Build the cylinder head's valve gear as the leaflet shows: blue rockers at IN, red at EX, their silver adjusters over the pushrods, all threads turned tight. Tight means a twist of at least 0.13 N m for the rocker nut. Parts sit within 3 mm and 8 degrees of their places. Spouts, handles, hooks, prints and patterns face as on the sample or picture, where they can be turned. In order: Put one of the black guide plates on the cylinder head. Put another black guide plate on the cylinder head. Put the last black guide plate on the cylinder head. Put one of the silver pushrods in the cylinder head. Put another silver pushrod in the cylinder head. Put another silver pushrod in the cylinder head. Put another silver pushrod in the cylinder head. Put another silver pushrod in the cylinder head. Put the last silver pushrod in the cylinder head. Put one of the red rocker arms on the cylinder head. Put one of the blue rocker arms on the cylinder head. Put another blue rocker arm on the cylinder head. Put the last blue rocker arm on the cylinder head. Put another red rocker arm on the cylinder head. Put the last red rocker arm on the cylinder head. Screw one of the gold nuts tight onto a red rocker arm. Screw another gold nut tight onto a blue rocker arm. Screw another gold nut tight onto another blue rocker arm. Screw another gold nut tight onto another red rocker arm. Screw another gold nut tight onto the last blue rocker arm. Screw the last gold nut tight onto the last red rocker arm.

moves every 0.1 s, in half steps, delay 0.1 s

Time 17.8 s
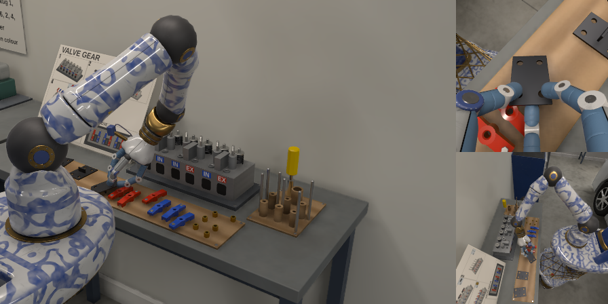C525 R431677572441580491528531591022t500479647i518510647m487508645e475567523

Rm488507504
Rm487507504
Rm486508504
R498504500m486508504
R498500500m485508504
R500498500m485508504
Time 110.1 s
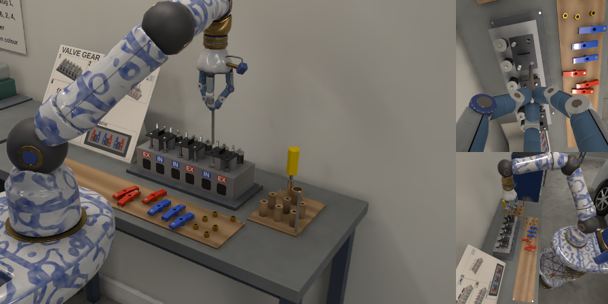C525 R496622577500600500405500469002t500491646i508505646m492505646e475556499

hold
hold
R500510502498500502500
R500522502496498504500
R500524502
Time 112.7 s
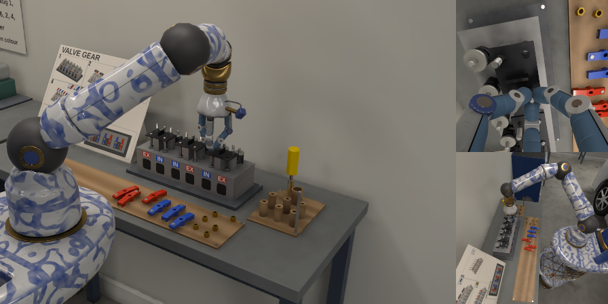C525 R495652577498600498405497468002t500491646i508504646m492504646e483567502

Rt500508496i489493493m511493493
R500500498t500507497i491494495m509495495
hold
R500500500
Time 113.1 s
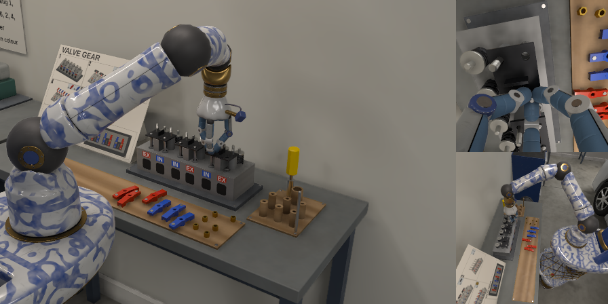C525 R495653577498600498405497468002t500491646i508504647m492504646e483567502

hold
Rt500505497i493496496m507496496
Rt500502499i497499499m502498499
Rt500499500i501500500m499500500
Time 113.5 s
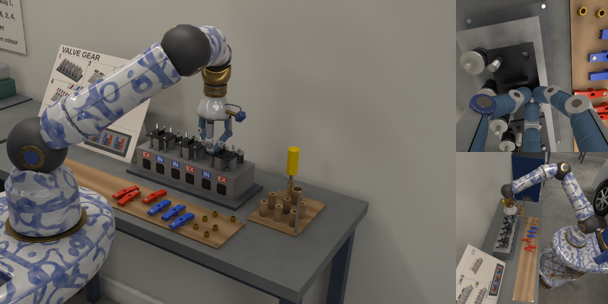C525 R495653577498600498405497468003t500490646i508504647m491505646e483567502

Rt500499500i501501500m499501500
R500500500t500498500i502501500m499501500
Rt500497500i502501500m498501500
Rt500494500i506503500m495503500
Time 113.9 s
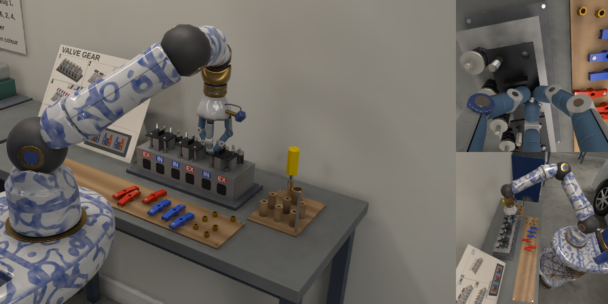C525 R495653577498600498405497468007t500488646i510505647m490506647e483567502

Rt500492500i506504500m494504500
Rt500493500i505503500m496503500
Rt500495500
Rt500497500
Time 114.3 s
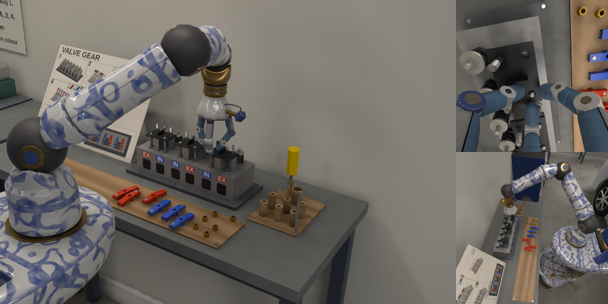C525 R495653577498600498405497468021t500480646i516509647m485509647e483567502

hold
R500496500t500499501
R500484500t500500501e500500496
R502472496500502500500t500502501
R519472483500508500500t500503500
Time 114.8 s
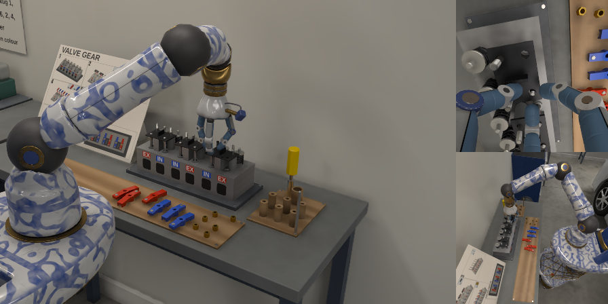C525 R495651577498600498405497468022t500479647i516509647m485509647e483566501

R538476467500516500500
R564482442500524500500
R583488426500530498500
R590494418500534498500e506502448
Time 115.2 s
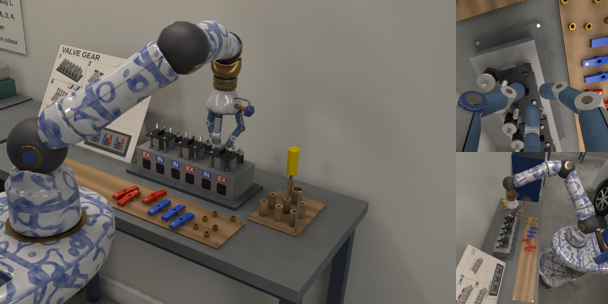C525 R506646567498600499402498482020t500482647i516509647m485509647e482564492

R592498418498534498500e507510452
R592502418498534498500e507512460
R592504418500534498500e509514465
R590508418500534498500
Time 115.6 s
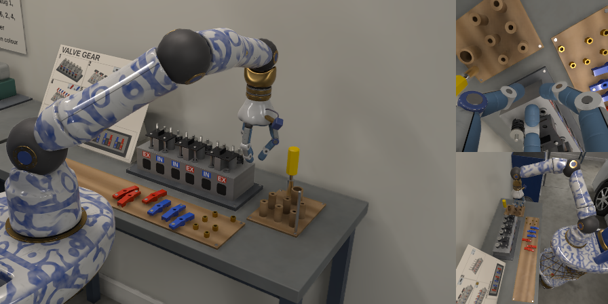C525 R527646549499600499400499509020t500482647i516509647m485509647e484567482

R588512422500534498500
R573514435500528498500
R558516448500522498500
R538518467498514498500
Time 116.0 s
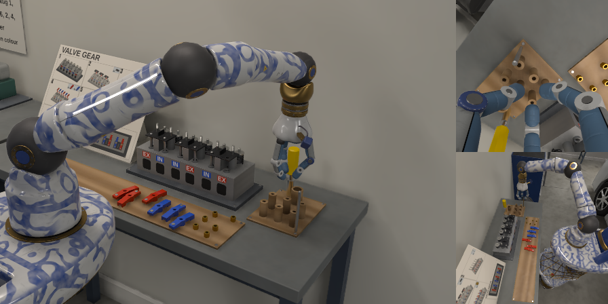C525 R544649533499600500405499532020t500482647i516509647m485509647e487572479

R521516483498508498500
R506510494
hold
hold
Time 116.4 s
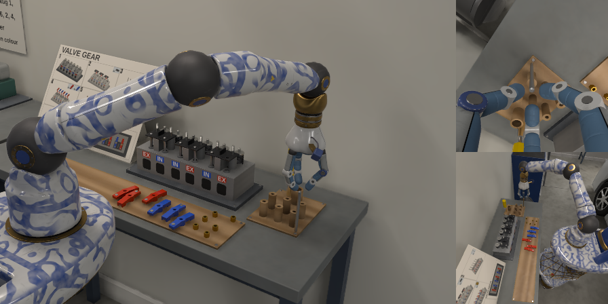C525 R548652529500600499407500537020t500482647i516509647m485509647e487573479

hold
hold
hold
R500512500
R500524500
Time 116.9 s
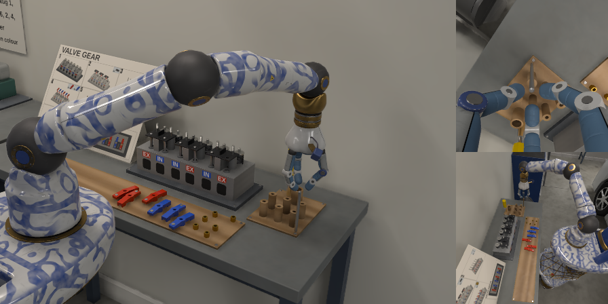C525 R548652529500600499407500537020t500482647i516509647m485509647e488574479

R500524502
R500518502e506514494
R500510500e504510494
hold
